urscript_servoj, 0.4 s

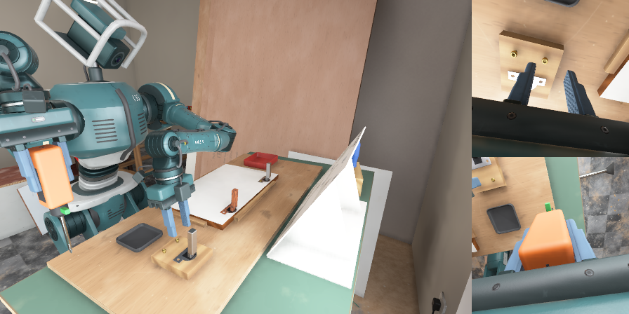R joints 110 76 -76 132 110 -107 59, 313 -290 254, 13 0 -99, 0 -100 0, 42. L joints 73 -1 -78 89 64 -100 85, 414 -92 74, 14 -1 -99, 0 100 -1, 39. Torso joints 357. Base. Camera 805 -474 430, -48 82 -32, 86 51 -1
servoj([1.9135, 1.3263, -1.3329, 2.3017, 1.9197, -1.8618, 1.0384]) # right
rq_move(158) # right
servoj([1.2752, -0.0162, -1.3620, 1.5572, 1.1222, -1.7479, 1.4883]) # left
rq_move(164) # left
set_torso([0.357])
set_base([0.000, 0.000, 0.0000])

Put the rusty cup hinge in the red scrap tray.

servoj([1.9155, 1.3256, -1.3310, 2.3007, 1.9223, -1.8642, 1.0392]) # right
rq_move(180) # right
servoj([1.3689, 0.2513, -1.3515, 1.7597, 1.2631, -1.7387, 1.4386]) # left
rq_move(162) # left
set_base([0.000, 0.000, -0.0001])
